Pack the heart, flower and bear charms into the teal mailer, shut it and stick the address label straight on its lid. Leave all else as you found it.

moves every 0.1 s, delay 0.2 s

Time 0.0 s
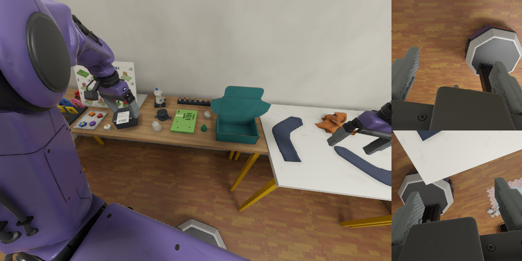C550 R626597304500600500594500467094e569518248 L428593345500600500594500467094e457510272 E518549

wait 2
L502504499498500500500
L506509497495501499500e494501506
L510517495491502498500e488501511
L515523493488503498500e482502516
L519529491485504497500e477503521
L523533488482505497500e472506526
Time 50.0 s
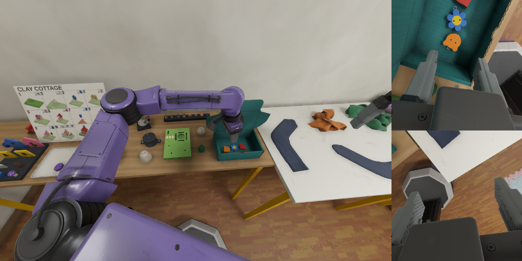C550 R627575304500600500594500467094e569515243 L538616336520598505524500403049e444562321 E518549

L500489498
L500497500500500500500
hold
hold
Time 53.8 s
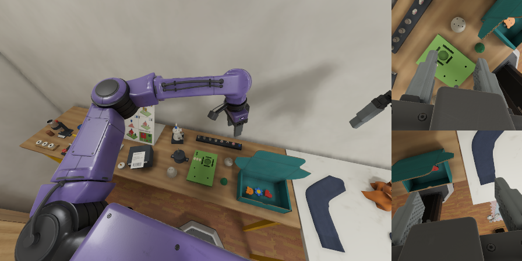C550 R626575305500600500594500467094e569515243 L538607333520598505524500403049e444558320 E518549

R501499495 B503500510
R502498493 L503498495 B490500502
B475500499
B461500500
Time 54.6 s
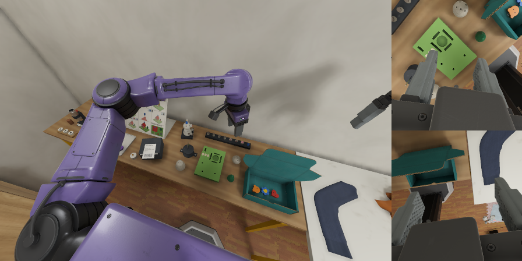C550 R627574304500600500594500467094e569515243 L538607333520598505524500403049e444558320 E518549

B466500501
B482500500
hold
hold
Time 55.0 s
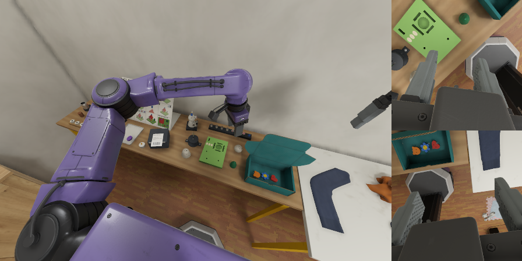C549 R627574305500600501594500467094e570515245 L538606334520598506524501403049e445558322 E518549

L501502504
hold
hold
hold
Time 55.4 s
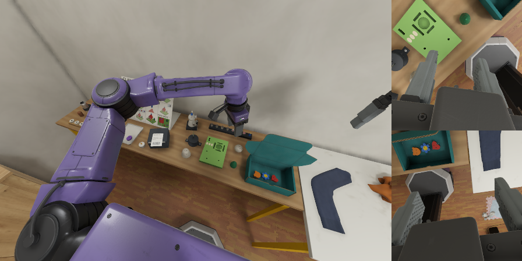C550 R627575304500600500594500467094e569515242 L538607333520598505524500403049e444557319 E518549

hold
hold
hold
hold
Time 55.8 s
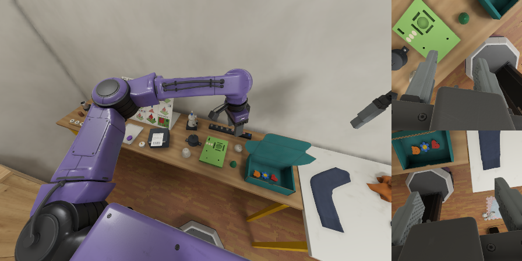C550 R627574304500600500594500467094e569515243 L538607333520598505524500403049e444558320 E518549

hold
E497500
E479500
E453501
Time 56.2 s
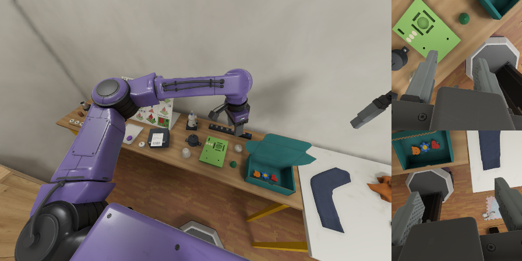C550 R626574305500600500594500467094e569515244 L538606334520598505524500403049e444558320 E518549

E431502
E428502
E447501
hold
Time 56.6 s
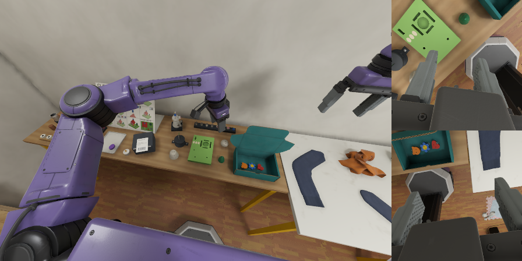C550 R605574332500600500599500490094e563514259 L512606340518598509546500411049e424557305 E505550

hold
hold
hold
hold
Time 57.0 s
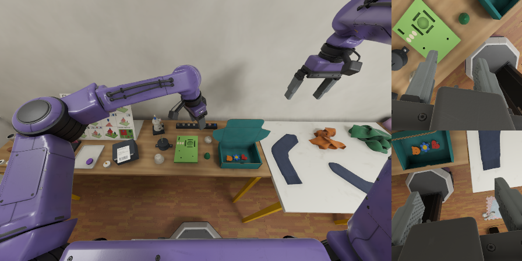C550 R593574343500600500600500500094e559514266 L500606341517598511555500416049e416557298 E499550

hold
R500509503504494503460 L503501503495494498505
R500519507507488507460 L505503507490488497500
R500527509510483510460 L507505510486484496500
R500530510511481511486 L509507511484482496500
R500529510511481511500 L509509511483481495500
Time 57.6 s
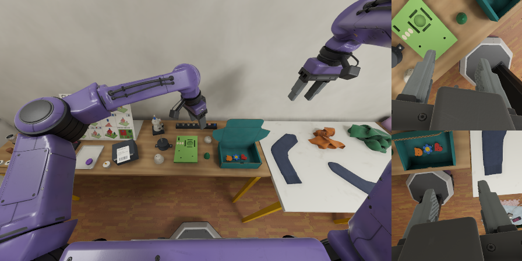C550 R593579344494600505599505509049e563514266 L502607343519598505562492422054e419558299 E499550

R499528510512481511500 L509509510483481495500
R498527509512481512500 L508510510484481495500e516513506
R498527508512481512500 L507510510484481495500
R499526508512481512500 L508511509484481495500
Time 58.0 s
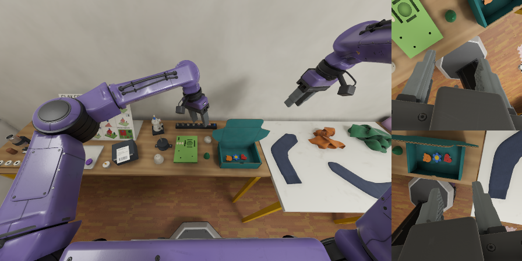C550 R593588348480597515594514531040e572515264 L504610346524597491576476439054e424560300 E499550

R499526508512480511500 L508510509484481494500
R499526508512480511500 L508510509483481495500
R499525507512480511500 L508510509483481495500
R499524507511481512500 L508510509483481495500
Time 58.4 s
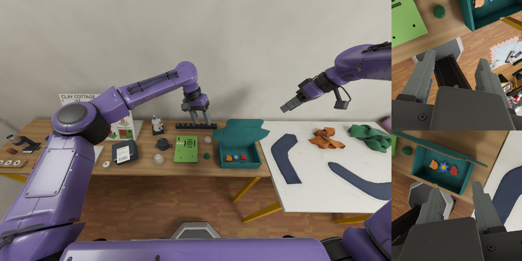C550 R593596350464591521582520553040e583519264 L507613349532593480585463462054e429564302 E499550

R499524507511481512500 L508510509484481495500
R499524507511481512500e532529510 L508509509484481495500
R499525507512481511500 L507510508484481495500
R499525506512481511500 L507509508484481495500
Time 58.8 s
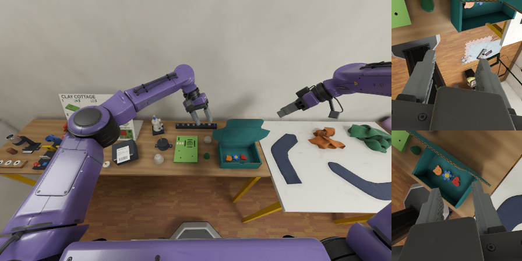C550 R592604352449583522566522571040e595527266 L509616352542586471588454488054e434568303 E499550

R499524506512481511500 L507510508483480495500
R499524506512481512500 L507509509483481495500
R500524505512481512500 L507509509483481495500
R501525505512481512500 L507509509484481495500
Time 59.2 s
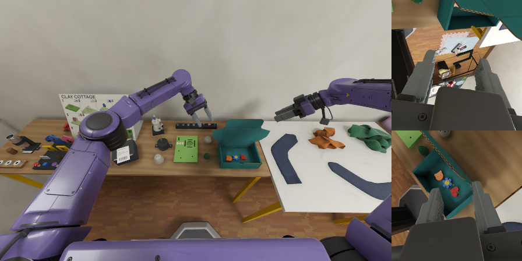C550 R592613355433572519544518588040e604538270 L512620355554577466584449518054e437573303 E499550

R501526505511481511500 L507509509484481495500
R501526505511481511500 L507509510484480494500
R500527505512481511500 L507509510483480494500
R501527505512481512500 L507509510483481495500
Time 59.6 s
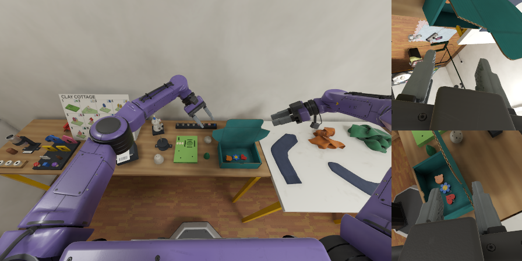C550 R592620356423562513525512596040e608553277 L514622357563569465576450541054e439578303 E499550

R501527505511482511500 L507509510483481495500
R501521503508487508500 L507509511484481495500
L507509511484481495500
R500505499502497502500 L506509511484481495500e498517499
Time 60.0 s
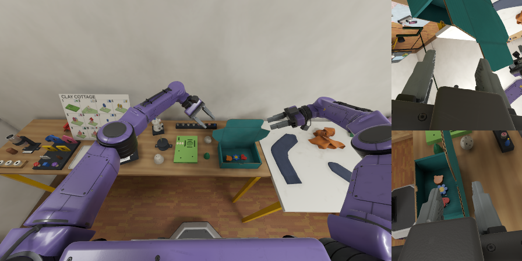C550 R592628358414551503504501600040e605571284 L516626361575558468561458567054e440583302 E499550

L506509511484481495500
R500500499 L506510512483481495500
L507510513483480495500
L507511513483481495500
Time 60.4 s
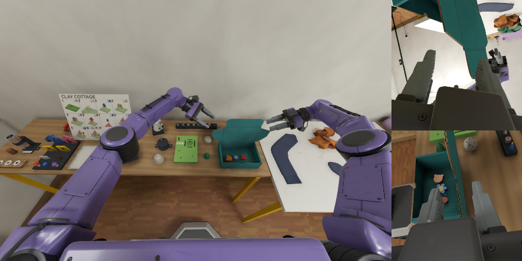C550 R593629358413550502503500600040e605574286 L518628364583550474546467583054e440587302 E499550

L507511513484481495500
L507512514484481495500
L507512514484480495500
L507513515484480495500
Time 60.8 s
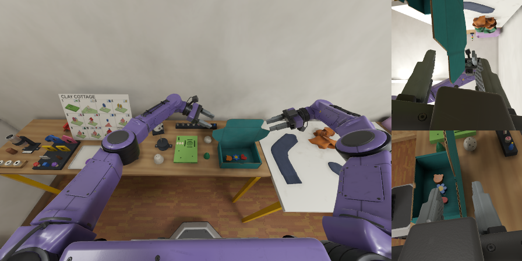C550 R593629358413550502503500600040e605574286 L521631368590541484526482595054e439591302 E499550

L506513515484481495500
L504510512488487496500
hold
hold
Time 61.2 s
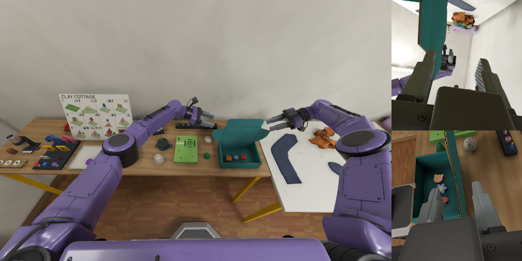C550 R593629358413550502503500600040e605574286 L523635373594535495506498600054e438595301 E499550

hold
L500500500500499500500
hold
L500500500
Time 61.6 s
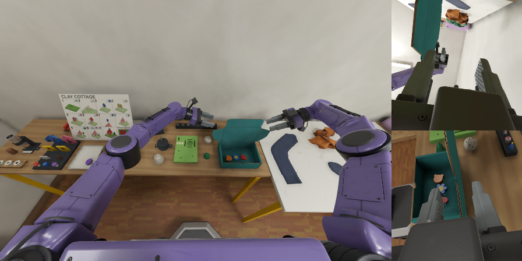C550 R592629358413550502503500600040e604574286 L523636373594534497503500600054e439595301 E499550

hold
R498501500 L500501499
R487508500 L501507497
R475515500 L502515494
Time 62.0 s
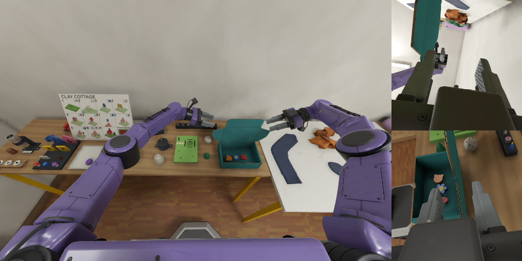C550 R592629358413550502503500600040e604574286 L523636373594534497503500600054e439595301 E499550

R465521500 L503521492
R461524500 L503523491
R460525500 L503518494
R461524500
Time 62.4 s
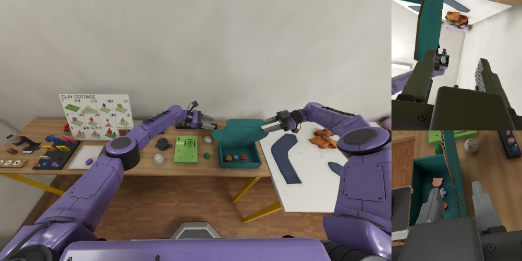C550 R582636358413550502503500600040e604572286 L524642371594534497503500600054e439598300 E499550

R472517500
R484510500 L500501499
hold
R498501499500500500460
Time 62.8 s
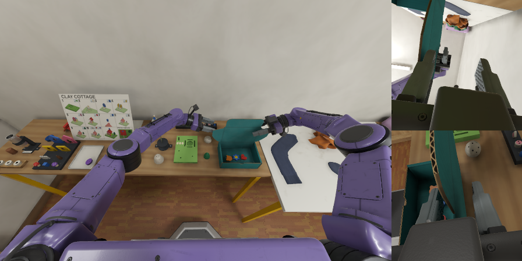C550 R574641358413550502503500600040e602571287 L525644371594534497503500600054e439599300 E499550

hold
hold
hold
L500500499
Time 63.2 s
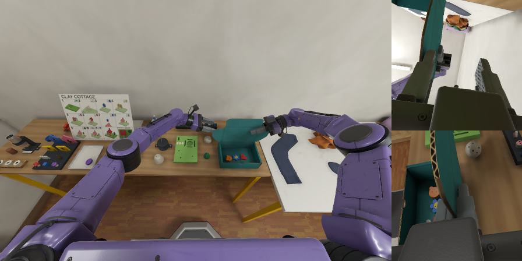C550 R573641358413550502503500600007e602571287 L525644370594534497503500600054e439599300 E499550

L500500492
L500501483
L501501476
L504500472e465499498
L509500472
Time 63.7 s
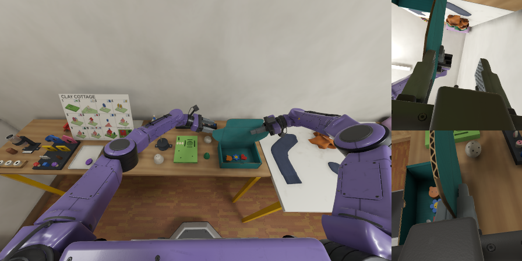C550 R573641358413550502502500600007e602571287 L525644367594534498502500600054e432598300 E499550

L515500473
L521500476
L526500480
L530500485
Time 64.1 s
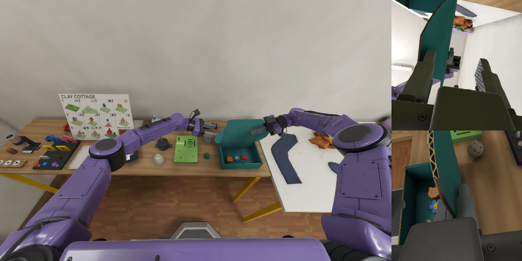C550 R573641358413550501501500600007e602571288 L527644360594534498502500600054e425598300 E499550

L533500489
L534500496
L534499503
L532500510500504500500
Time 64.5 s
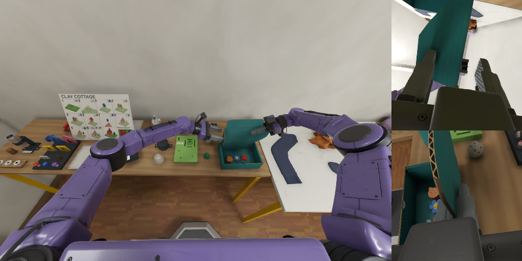C550 R573641358413550501502500600007e602571287 L536645355594534497503500600054e430598300 E499550

L528501512500507500500
L519502510
hold
L504500502501501500500
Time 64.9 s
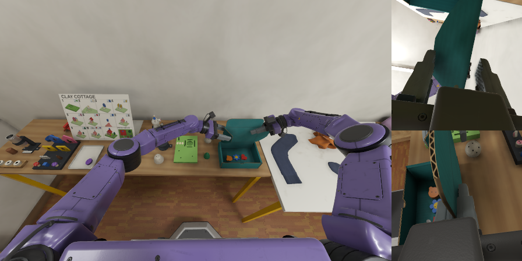C550 R573641358413550502503500600007e602570287 L547645358594534492509500600054e447599299 E499550

L501500501501500500460
L500500500500500500460
L500500500500500500460
L499500500500500500486
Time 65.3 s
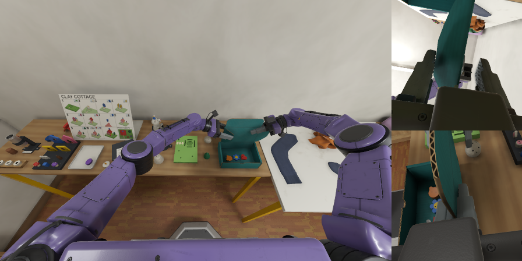C550 R573641358413550503503500600007e602570287 L548645358594534491510500600027e450600298 E499550

hold
hold
R500499500500500500533
hold
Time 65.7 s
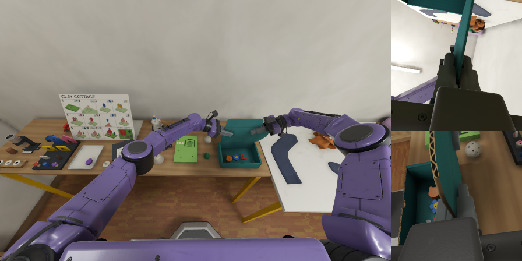C550 R573641358413550502503500600007e602570287 L548645358594534491510500600009e450600298 E499550

hold
hold
R503500500
R520502498500500498500
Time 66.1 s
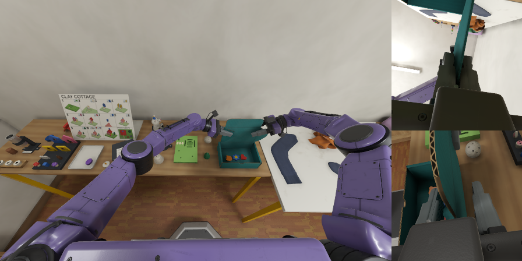C550 R573641358413550502503500600040e602570287 L548645358594534491510500600009e450600298 E499550

R541504496500500496500
R558507492500500493500
R563510488500500490500
R548509482500500489500e509494492
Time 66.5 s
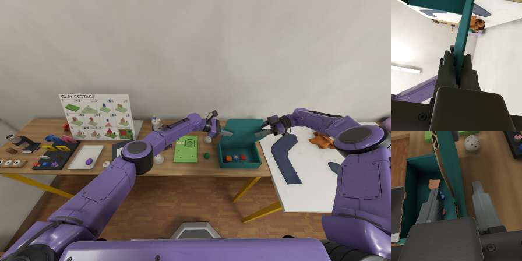C550 R583642357415553502503500600040e603574286 L548645358594534491510500600009e450600298 E499550

R527507476500500489500
R507503472500500490500
R495501470500500490500
R486501472500500491500
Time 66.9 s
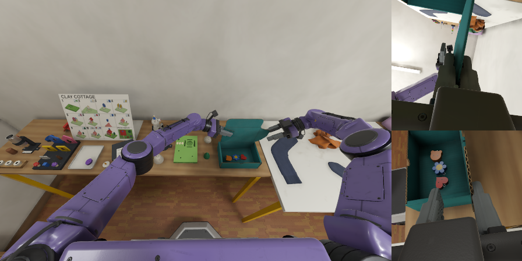C550 R594644351422562502503500600040e606569283 L548645358594534490511500599009e450600298 E499550

R479500476500499492500
R474500484500499494500
R472500491499499496500
R479500497
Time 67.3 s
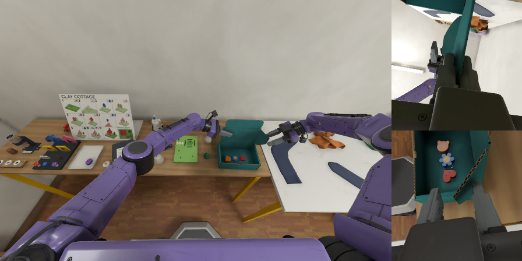C550 R589644344428569503503499600040e608556278 L547645357593534489512500599009e450600298 E499550

R487500499
R494500500500499499500
hold
hold
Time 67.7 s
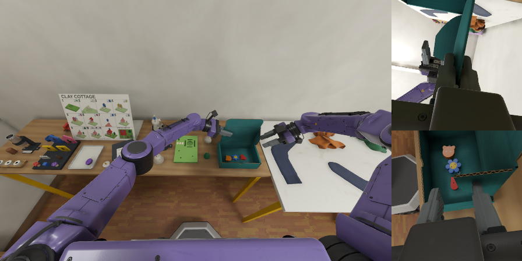C550 R585644343429571502503500600040e607553278 L547645358594534491510500599009e450600298 E499550

hold
hold
R499502495 L502500495508499500500
R499504490 L502501489515499500500
R499507485 L501502484522500500500
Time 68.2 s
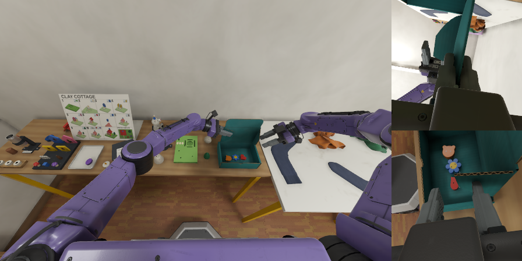C550 R584645342430571502503500600040e607553278 L547645358594534491510498599009e449600298 E499550

R499510484 L500504481524500500500e461504502
R499512483 L500505481525500500500e466508499
R499513484 L500506481526501500500
R499515485 L500508482526501500500
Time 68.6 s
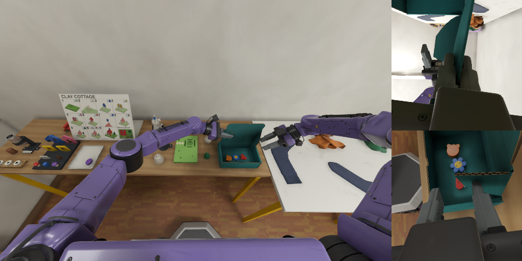C550 R584647338430571502502500600040e608552276 L548646354594535499509478597009e437600300 E499550

R499516487 L500509482525501500500
R499516488 L501510482525501500500
R499517488 L501510483525501500500
R499518490 L501512484525502500500
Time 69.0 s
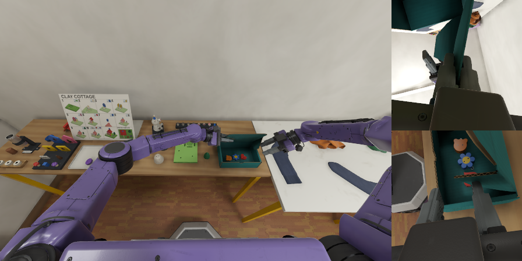C550 R584651334429571502502500600040e610553274 L547648348594533510508451587009e429604298 E499550

R502516491500500500523 L501512485524502500500
R517504495502501497500 L501509489518502500500
R531487498505501493500e503485489
R530466503507501489500
